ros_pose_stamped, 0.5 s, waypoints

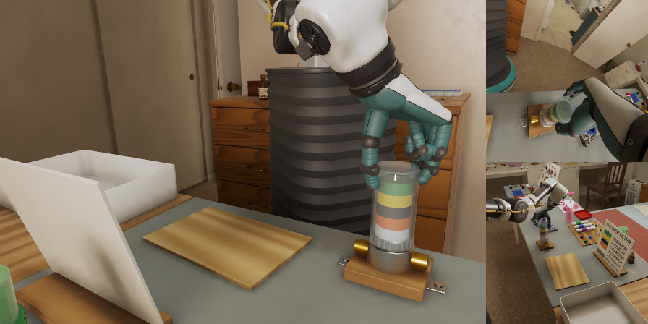R 588 -231 144, 0 0 -100, -5 100 0, 54, tips 15 10 124, 23 78 125, 6 79 125, -10 40 66, -22 39 59. Camera 964 -537 296, -93 24 -27, 26 96 -5
pose: {position: {x: 0.5877, y: -0.2310, z: 0.1440}, orientation: {x: 0.024, y: -1.000, z: 0.000, w: 0.000}}
gripper: {position: 0.0542}
thumb: {thumb_x: 0.0147, thumb_y: 0.0097, thumb_z: 0.1242}
index: {index_x: 0.0234, index_y: 0.0783, index_z: 0.1249}
middle: {middle_x: 0.0062, middle_y: 0.0795, middle_z: 0.1254}
ring: {ring_x: -0.0099, ring_y: 0.0398, ring_z: 0.0659}
little: {little_x: -0.0215, little_y: 0.0393, little_z: 0.0593}

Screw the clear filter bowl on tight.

pose: {position: {x: 0.5874, y: -0.2304, z: 0.1433}, orientation: {x: -0.302, y: -0.953, z: 0.000, w: 0.002}}
gripper: {position: 0.0358}
thumb: {thumb_x: 0.0155, thumb_y: 0.0227, thumb_z: 0.1237}
index: {index_x: 0.0231, index_y: 0.0720, index_z: 0.1249}
middle: {middle_x: 0.0063, middle_y: 0.0711, middle_z: 0.1241}
ring: {ring_x: -0.0099, ring_y: 0.0403, ring_z: 0.0639}
little: {little_x: -0.0214, little_y: 0.0393, little_z: 0.0578}
